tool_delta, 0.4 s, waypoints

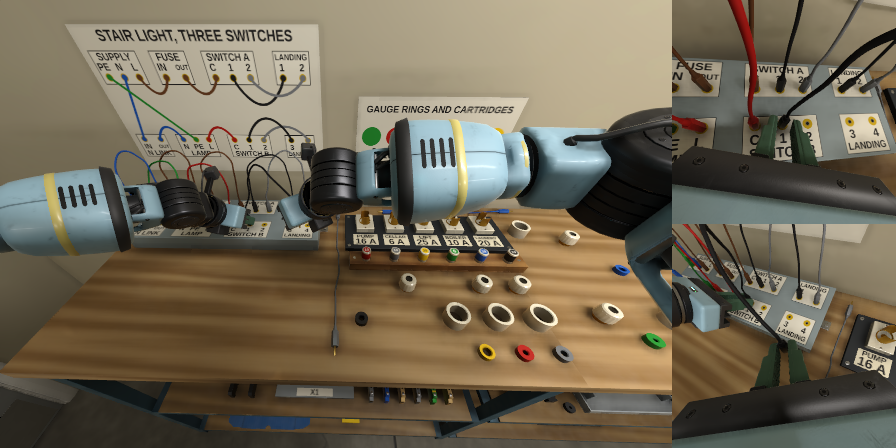R -78 319 378, -38 75 55, 83 0 56, 12. L -241 402 464, 18 74 65, 96 0 -26, 19. Base. Head 0 42. Camera 470, 0 67 74, 100 0 0

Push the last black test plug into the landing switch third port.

R509506522500500500488 L499498426498497504504 B500500500 E500500
